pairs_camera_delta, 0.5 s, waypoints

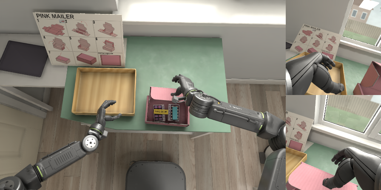R 133 -34 858, -40 15 91, 17 -96 23, 50, tips 13 8 105, 17 70 105, 3 70 105, -10 71 102, -23 72 91. L -121 62 907, 75 -27 61, 44 89 -15, 50, tips 13 -8 105, 18 -71 105, 3 -71 105, -11 -72 102, -23 -73 92. Base. Camera 1829, 0 -28 -96

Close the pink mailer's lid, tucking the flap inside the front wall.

R: position x=-7 y=+62 z=+37 rotation rx=+9.1 ry=-0.7 rz=-6.8 grip=-12 thumb thumb_x=+0 thumb_y=+5 thumb_z=+0 index index_x=+0 index_y=-6 index_z=+0 middle middle_x=+0 middle_y=-6 middle_z=+0 ring ring_x=+0 ring_y=-7 ring_z=+0 little little_x=+0 little_y=-6 little_z=+0 | L: position x=+0 y=+0 z=+0 grip=-1 thumb thumb_x=+0 thumb_y=+0 thumb_z=+0 index index_x=+0 index_y=+0 index_z=+0 middle middle_x=+0 middle_y=+0 middle_z=+0 ring ring_x=+0 ring_y=+0 ring_z=+0 little little_x=+0 little_y=+0 little_z=+0 | base forward=+0 left=+0 turn_left=+0.0
